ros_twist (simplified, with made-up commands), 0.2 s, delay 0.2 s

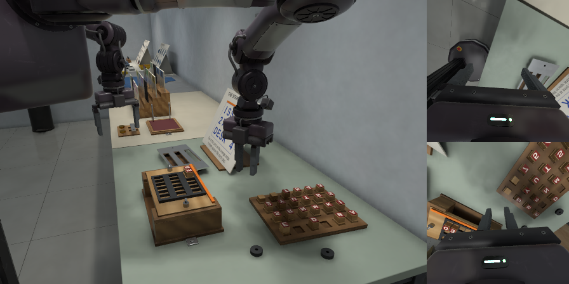R 436 -201 869, 0 0 -100, 24 -97 0, 28. L 330 256 891, 0 0 -100, 99 -13 0, 110. Base. Camera -87 -661 1203, 63 69 -36, 74 -67 -1

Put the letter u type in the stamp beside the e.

right_twist: {linear: {x: 0.106, y: -0.134, z: -0.037}, angular: {x: 0.00, y: 0.02, z: -1.17}}
right_gripper: {position: 0.028}
left_twist: {linear: {x: 0.000, y: 0.000, z: 0.000}, angular: {x: 0.00, y: 0.00, z: 0.00}}
left_gripper: {position: 0.110}
cmd_vel: {linear: {x: 0.000, y: 0.000}, angular: {z: 0.00}}
